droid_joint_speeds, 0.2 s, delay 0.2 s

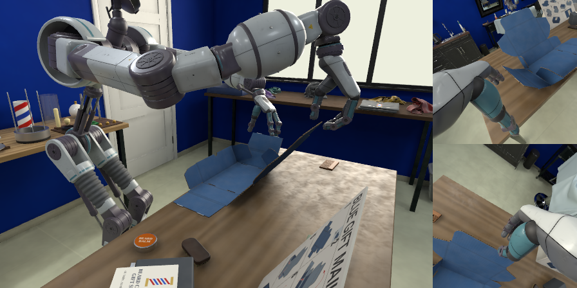R joints 107 26 -56 60 57 -101 44, 922 -214 278, -38 14 -91, 87 -30 -40, 25, tips 22 35 153, 30 81 155, 6 81 154. L joints 102 64 -89 109 86 -39 12, 700 210 101, -9 -23 -97, -83 56 -6, 119, tips 21 14 152, 30 -130 153, 6 -130 154. Torso joints 440. Base. Camera 853 -1024 461, -27 90 -33, 96 29 1

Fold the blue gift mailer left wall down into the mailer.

[-0.18, 0.09, 0.02, 0.30, -0.02, 0.00, 0.17, 0.83, -0.001, 0.022, 0.000, 0.000, -0.013, -0.001, 0.000, -0.010, -0.002, 0.00, 0.00, 0.00, 0.00, 0.01, 0.00, -0.01, 0.00, 0.000, 0.000, 0.000, 0.000, 0.000, 0.000, 0.000, 0.000, 0.000, 0.000, 0.000, 0.000, 0.00]
